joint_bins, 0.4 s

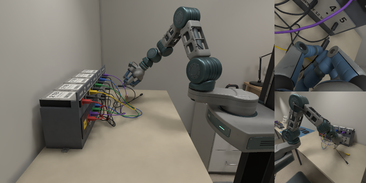R joints 20 48 26 117 -37 10 45, 562 -374 116, 68 -8 -73, -12 -99 -1, 0, tips 0 -6 155, -23 0 95, 0 9 155, 16 0 125. Torso joints 574. Base. Camera 574 665 434, -9 -94 -33, -100 8 3

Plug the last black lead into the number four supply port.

116 113 138 108 144 128 151 0 128 128 128 128 128 128 128 128 128 128 128 128 128 128 128 128
